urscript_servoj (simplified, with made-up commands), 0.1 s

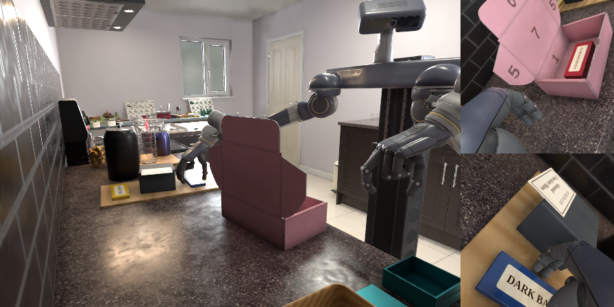R joints 59 70 -77 82 50 -67 27, 596 -348 25, -1 -4 -100, 99 -11 0, 68, tips 15 6 125, 24 89 126, 6 89 126, -10 40 66, -22 39 60. L joints 70 58 -41 107 79 -101 -17, 431 313 150, 6 -6 -100, -81 58 -9, 62, tips 15 -8 124, 24 -85 125, 6 -85 125, -10 -40 66, -21 -39 59. Torso joints 573. Base. Camera 974 643 350, -47 -86 -22, -88 48 -2
right: servoj([1.0235, 1.2240, -1.3437, 1.4365, 0.8752, -1.1716, 0.4758])
right: rq_move(75)
right: set_thumb([0.015, 0.006, 0.125])
right: set_index([0.024, 0.089, 0.126])
right: set_middle([0.006, 0.089, 0.126])
right: set_ring([-0.010, 0.040, 0.066])
right: set_little([-0.022, 0.039, 0.060])
left: servoj([1.2237, 1.0108, -0.7181, 1.8675, 1.3819, -1.7611, -0.3022])
left: rq_move(90)
left: set_thumb([0.015, -0.008, 0.124])
left: set_index([0.024, -0.085, 0.125])
left: set_middle([0.006, -0.085, 0.125])
left: set_ring([-0.010, -0.040, 0.066])
left: set_little([-0.021, -0.039, 0.059])
set_torso([0.573])
set_base([0.000, 0.000, 0.0000])

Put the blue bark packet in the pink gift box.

right: servoj([1.0228, 1.2237, -1.3449, 1.4321, 0.8799, -1.1762, 0.4731])
right: rq_move(124)
right: set_thumb([0.015, 0.010, 0.125])
right: set_index([0.024, 0.085, 0.126])
right: set_middle([0.006, 0.084, 0.126])
right: set_little([-0.021, 0.039, 0.059])
left: servoj([1.2236, 1.0117, -0.7174, 1.8684, 1.3827, -1.7617, -0.3009])
left: rq_move(91)
left: set_thumb([0.014, -0.008, 0.124])
left: set_index([0.024, -0.086, 0.125])
set_base([0.000, 0.000, -0.0003])
